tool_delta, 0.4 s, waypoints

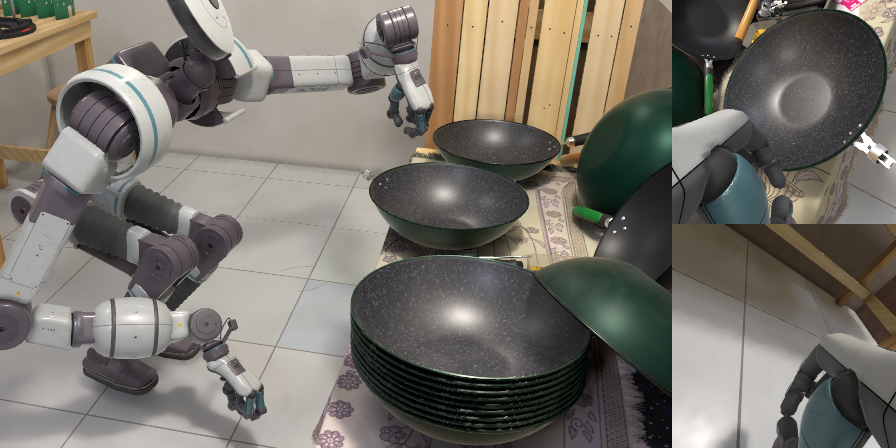R -205 1248 1368, -1 99 -10, 78 -5 -62, 0, tips 24 46 133, 28 69 135, 9 55 79. L 176 610 1695, -17 92 35, -69 -37 63, 2, tips 24 -42 133, 27 -74 135, 8 -54 93. Base. Camera 1347, 1 46 89, 100 -2 0

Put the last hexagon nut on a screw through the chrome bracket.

R500500500500500500500t501504498i501496498m500500500 L500500500500500500499t500500500i500500500m500500500 B472549494
